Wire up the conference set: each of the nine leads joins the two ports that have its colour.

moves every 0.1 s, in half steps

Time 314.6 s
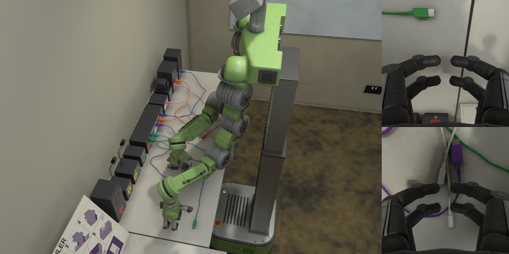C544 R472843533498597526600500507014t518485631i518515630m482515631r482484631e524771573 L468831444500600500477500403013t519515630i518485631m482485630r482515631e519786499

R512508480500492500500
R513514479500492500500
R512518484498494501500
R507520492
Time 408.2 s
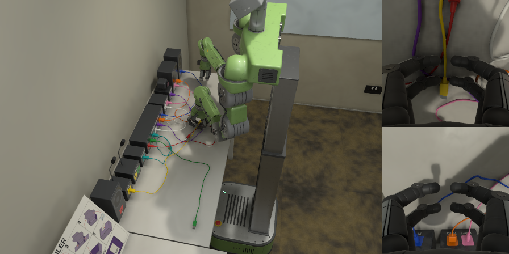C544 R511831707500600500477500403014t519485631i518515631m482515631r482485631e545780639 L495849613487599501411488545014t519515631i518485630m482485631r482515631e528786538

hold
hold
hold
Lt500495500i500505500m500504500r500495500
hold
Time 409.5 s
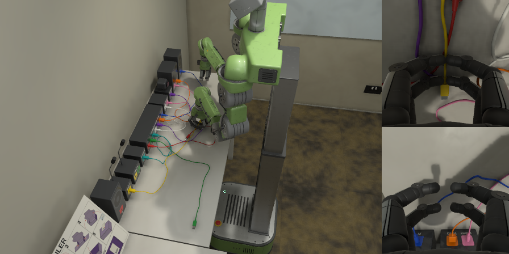C544 R511831707500600500477500403014t519485631i518515631m482515631r482485631e545780639 L495849613487599502411488545000t519507633i518493633m482491630r482509631e528786538

Lt500495495i500509494m500508497r500492496
Lt500494495m500509497r500491496
Lt500493495i500510494m500509496r500491495
Li500511493m500510495r500490494
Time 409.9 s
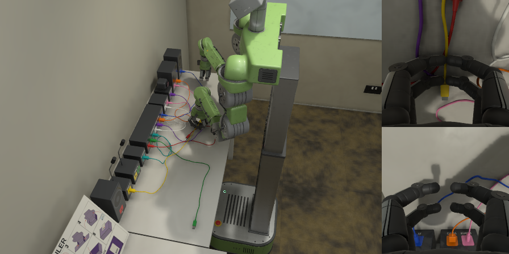C544 R511831707500600500477500403014t519485631i518515631m482515631r482485631e545780639 L495849613487599502411488545000t519508632i518493632m482491631r482508631e528786538

Lt500492494m500511494r500489493
Lt500491494i500512492r500488493
L501494497i500513491m500512493
L501486497t500490493i500514491m500513493r500487492
L502476499i500515490m500514492r500486491
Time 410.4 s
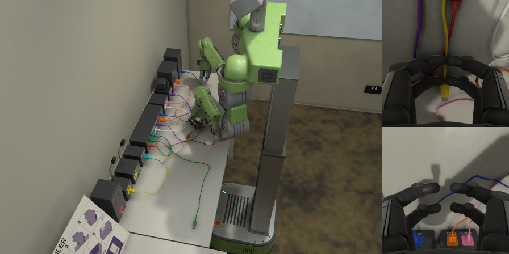C544 R511831707500600500477500403014t519485631i518515631m482515631r482485631e545780639 L495848613487599502411488545000t519507632i518493632m482492631r482508631e528786538

L502466499r500485491
L502470499t500489492i500516489m500515491r500484490
L501484497i500517488m500516490
Lt500488491i500518488r500483489
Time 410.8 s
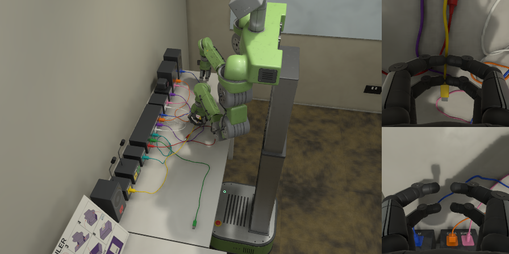C544 R511831707500600500477500403014t519485631i518515631m482515631r482485631e545780639 L495843613487599502411488545000t519507632i518493632m482492631r482508631e528785538

hold
hold
hold
hold
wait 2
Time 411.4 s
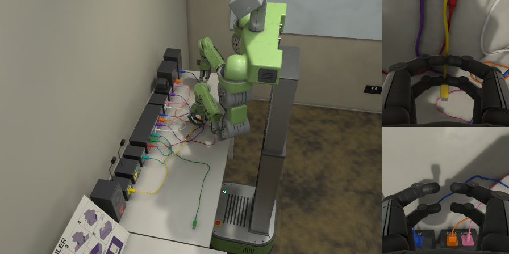C544 R511831707500600500477500403014t519485631i518515631m482515631r482485631e545780639 L495843613487599502411488545000t519507632i518493632m482492631r482507631e528785538

L497474490500498500500
L491450480500496500500
L480444456499486498500t500487491i500519487m500518489r500482488
L470452430498474497500t500485489i500521484m500520486r500480485
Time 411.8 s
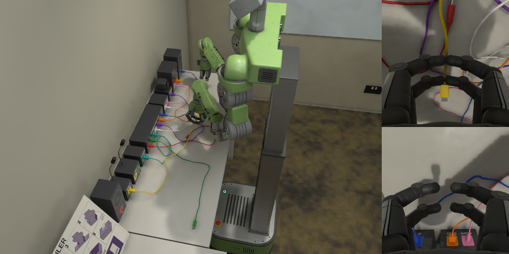C544 R511832708500600500477500403014t519485631i518515631m482515631r482485631e545780639 L492833606488599501408489538000t519507632i518493632m482492631r482507631e528784536

L463472413498464497500t500484488i500523482m500522484r500478483
L461490405496460497500t500483486i500525480m500524482r500476481
L459498402495458496500t500482486i500526479m500525481r500475480
L458500404495456496500t500482485i500526478m500525480r500474479
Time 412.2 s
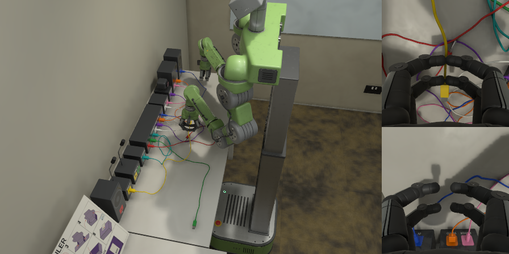C544 R511831707500600500477500403014t519485631i518515631m482515631r482485631e545780639 L483831586491600496401492510000t519507632i518493632m482492631r482507631e530784526

L458502404497454495500
L458500404497452495500
L460500403497450495500
L458500404497450495500
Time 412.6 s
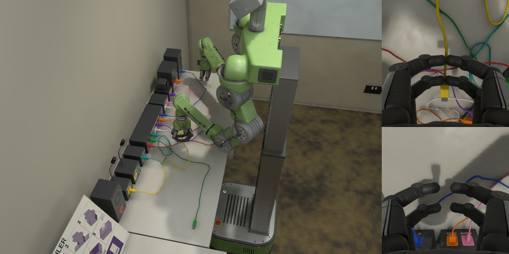C544 R511831707500600500477500403014t519485631i518515631m482515631r482485631e545780639 L474831566498600493403496474000t519507632i518493632m482492631r482507631e532784520

L455500406497450495500
L454500409499448494500
L450500414500450496500
L443500415500452496500
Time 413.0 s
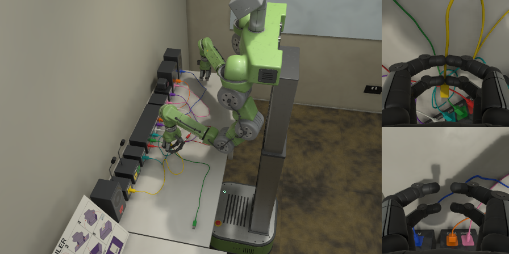C544 R511831707500600500477500403014t519485631i518515631m482515631r482485631e545780639 L463831548505600494419500441000t519507632i518493632m482492631r482507631e530783520

L440500417500452496500
L441500419500454496500
L444500417501456497500
L451498413501458497500
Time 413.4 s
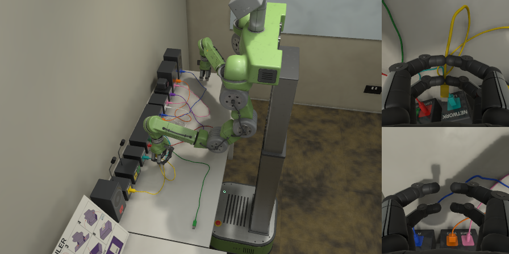C544 R511831707500600500477500403014t519485631i518515631m482515631r482485631e545780639 L450831530510599498444504417000t519507632i518493632m482492631r482507631e520782520

L462498407501458497500
L469502407502460499500
L468518417502464499500
L465536433502470499500
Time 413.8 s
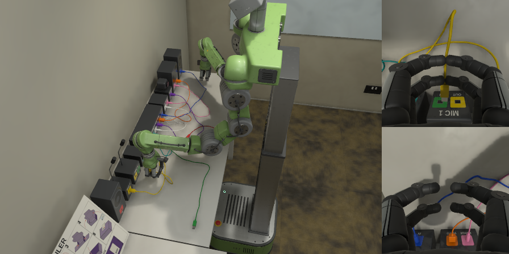C544 R511831707500600500477500403014t519485631i518515631m482515631r482485631e545780639 L442834512512599503470507405000t519507632i518493632m482492631r482507631e512782516

L465544462500482500500
L470542492
L483526503
L497508504501500502500
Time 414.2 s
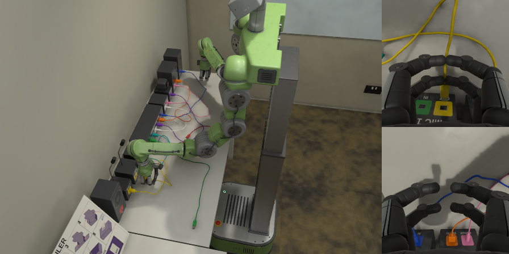C544 R510831707500600500477500403014t519485631i518515631m482515631r482485631e545780639 L437841509513599504475507403000t519507632i518493632m482492631r482507631e506784514

hold
hold
L502498499
hold
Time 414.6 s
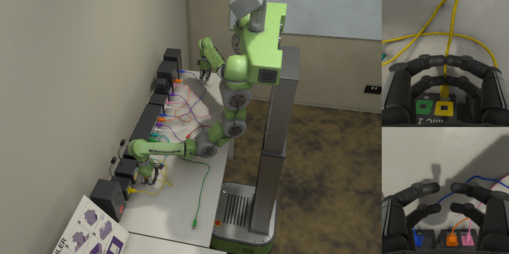C544 R511831707500600500477500403014t519485631i518515631m482515631r482485631e545780639 L437841510512599505475508403000t519507632i518493632m482492631r482507631e506784514

L496498500497500502500
L489492504490498503500
L483490507488498502500
L483494507492500502500
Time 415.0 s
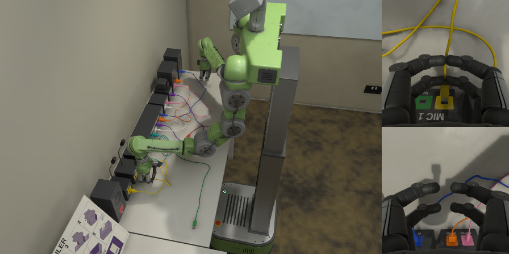C544 R511831707500600500477500403014t519485631i518515631m482515631r482485631e545780639 L435840510511599499476502403000t519507632i518493632m482492631r482507631e505783515

L488500502
L489504501
L491506500
L491502500
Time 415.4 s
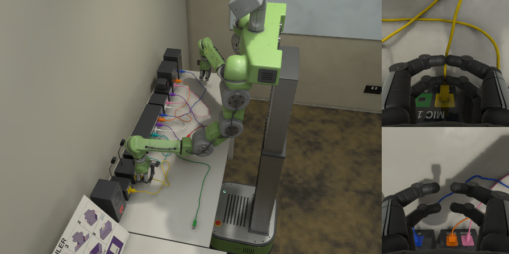C544 R511831707500600500477500403014t519485631i518515631m482515631r482485631e545780639 L432841511511599498476500403000t519507632i518493632m482492631r482507631e502783515

L489498501
L488496502
L488494502
L489496501
